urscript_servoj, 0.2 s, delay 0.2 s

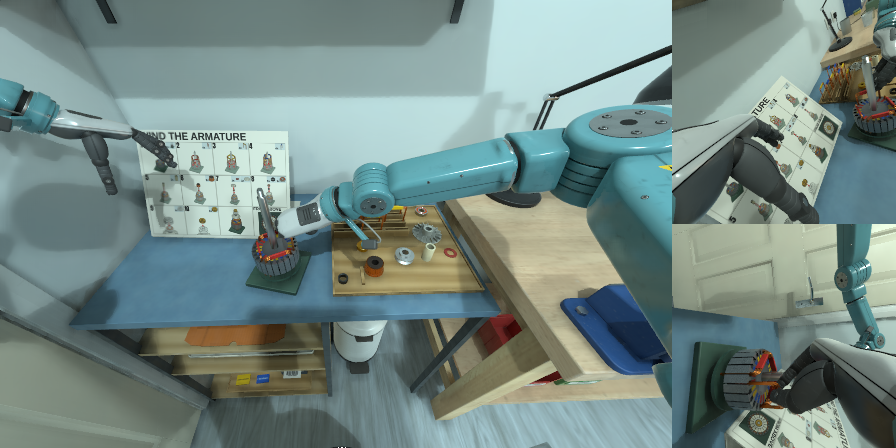R joints 112 32 -113 106 82 -13 -31, 547 9 955, 58 26 -77, -21 96 16, 0, tips 15 39 124, 16 53 125, 6 45 63. L joints 104 34 -63 39 101 -84 -39, 667 290 1067, -5 -14 -99, -68 73 -7, 96, tips 15 12 123, 21 -106 124, 4 -106 125. Torso joints 242. Base. Head -12 42. Camera 177 -17 1303, 73 -15 -67, -21 -98 0
servoj([1.9628, 0.5655, -1.9742, 1.8441, 1.4307, -0.2295, -0.5459]) # right
rq_move(255) # right
set_thumb([0.015, 0.039, 0.124]) # right
set_index([0.016, 0.053, 0.125]) # right
set_middle([0.006, 0.045, 0.063]) # right
servoj([1.8075, 0.5847, -1.0926, 0.6747, 1.7613, -1.4592, -0.6739]) # left
rq_move(0) # left
set_thumb([0.015, 0.012, 0.123]) # left
set_index([0.021, -0.106, 0.124]) # left
set_middle([0.004, -0.106, 0.125]) # left
set_torso([0.242])
set_base([0.000, 0.000, 0.0000])
set_head([-0.2095, 0.7337])

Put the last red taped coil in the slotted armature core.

servoj([1.8935, 0.5585, -1.9765, 1.8268, 1.2887, -0.2072, -0.4631]) # right
set_thumb([0.016, 0.047, 0.122]) # right
set_index([0.017, 0.046, 0.123]) # right
servoj([1.8093, 0.5855, -1.0923, 0.6757, 1.7614, -1.4605, -0.6728]) # left
